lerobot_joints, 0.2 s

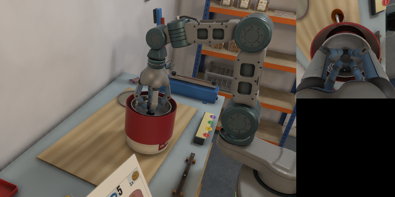R joints 16 -11 -1 112 0 68 -121, 532 -71 180, 1 0 -100, -44 90 0, 29, tips 0 -24 157, 23 0 158, 0 24 157, -24 0 158. Torso joints 555. Base. Camera 272 756 695, 28 -83 -49, -93 -36 9
{"j1.pos": 15.8, "j2.pos": -11.0, "j3.pos": -0.8, "j4.pos": 112.2, "j5.pos": -0.2, "j6.pos": 68.2, "j7.pos": -121.0, "grip.pos": 18, "thumb_x.pos": 0.0, "thumb_y.pos": -23.8, "thumb_z.pos": 157.4, "index_x.pos": 22.9, "index_y.pos": 0.0, "index_z.pos": 157.9, "middle_x.pos": 0.0, "middle_y.pos": 23.7, "middle_z.pos": 157.4, "ring_x.pos": -24.0, "ring_y.pos": 0.0, "ring_z.pos": 157.6, "t1.pos": 555.2, "forward.pos": 0.0, "left.pos": 0.0, "turn_left.pos": 0.0}

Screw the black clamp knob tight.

{"j1.pos": 10.0, "j2.pos": -2.2, "j3.pos": -1.3, "j4.pos": 112.7, "j5.pos": 0.2, "j6.pos": 68.3, "j7.pos": -95.3, "grip.pos": 7, "thumb_x.pos": 0.0, "thumb_y.pos": -15.8, "thumb_z.pos": 153.4, "index_x.pos": 8.9, "index_y.pos": 0.0, "index_z.pos": 150.9, "middle_x.pos": 0.0, "middle_y.pos": 11.7, "middle_z.pos": 151.4, "ring_x.pos": -12.0, "ring_y.pos": 0.0, "ring_z.pos": 151.6, "t1.pos": 554.9, "forward.pos": 0.0, "left.pos": 0.0, "turn_left.pos": 0.0}
